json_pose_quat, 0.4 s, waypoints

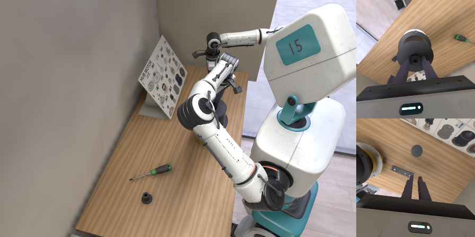R 523 -290 161, 0 0 -100, 58 -82 0, 16. L 401 -88 246, 20 -5 -98, 20 98 -1, 42. Base. Camera 54 625 1052, 40 -52 -75, -82 -57 -4
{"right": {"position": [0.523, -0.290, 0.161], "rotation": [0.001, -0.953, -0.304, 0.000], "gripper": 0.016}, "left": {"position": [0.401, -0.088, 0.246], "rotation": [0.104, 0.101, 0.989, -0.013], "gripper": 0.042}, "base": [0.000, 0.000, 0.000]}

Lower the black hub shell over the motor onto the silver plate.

{"right": {"position": [0.523, -0.290, 0.162]}, "left": {"position": [0.400, -0.089, 0.207], "rotation": [0.103, 0.102, 0.989, -0.013], "gripper": 0.032}}
